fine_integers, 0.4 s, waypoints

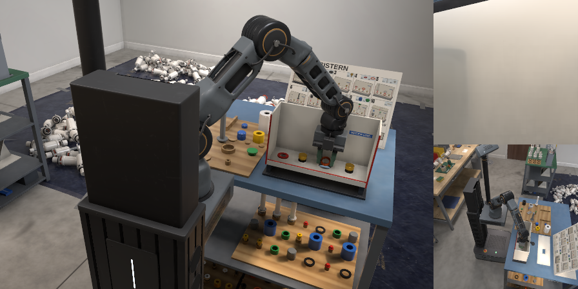R 378 -349 83, -1 0 -100, -4 -100 0, 30. Base. Camera -730 -365 701, 83 29 -48, 35 -94 3
37758,-34880,8301,31390,-615,-114,3045,0,0,0

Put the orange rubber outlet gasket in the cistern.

37816,-34966,6634,31378,-615,-97,6645,7,-1,-2
